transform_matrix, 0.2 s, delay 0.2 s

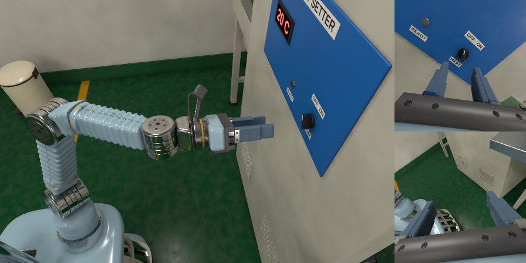R 379 -295 845, 37 75 -55, 85 -51 -11, 94. L 663 103 994, 100 1 -3, 2 -87 50, 44. Camera 502 -254 1448, 3 63 -78, 99 -11 -5
right matrix: 0.363 0.854 0.373 0.379 0.427 -0.508 0.748 -0.295 0.828 -0.112 -0.549 0.845; gripper: 0.094
left matrix: 0.018 0.021 1.000 0.663 0.499 -0.866 0.010 0.103 0.866 0.499 -0.026 0.994; gripper: 0.044

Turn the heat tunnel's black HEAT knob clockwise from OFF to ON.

right matrix: 0.362 0.854 0.373 0.379 0.427 -0.508 0.748 -0.295 0.829 -0.111 -0.549 0.845
left matrix: -0.002 0.006 1.000 0.671 0.501 -0.866 0.006 0.100 0.866 0.501 -0.001 0.998
